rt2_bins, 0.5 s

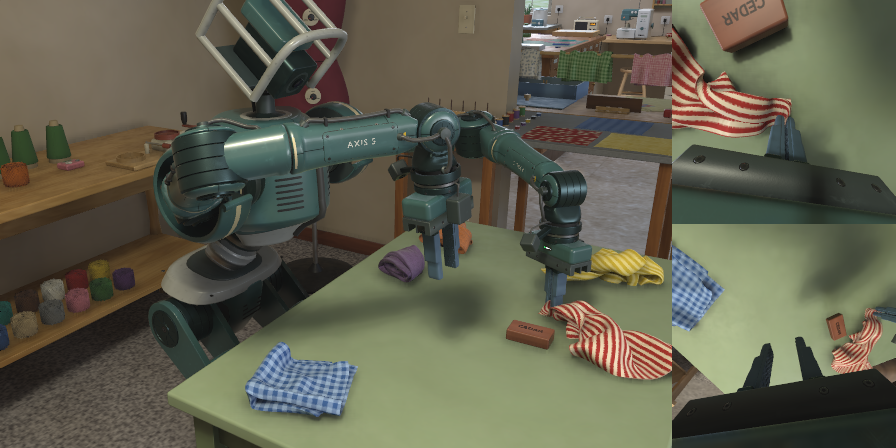R 494 -166 967, 9 9 -99, 15 98 10, 32. L 597 94 818, 4 -3 -100, -85 53 -5, 2. Base. Camera 849 -977 1362, -52 78 -35, 83 55 -2

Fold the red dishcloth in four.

0 128 126 126 142 98 178 168 127 133 183 126 121 132 255 128 128 128
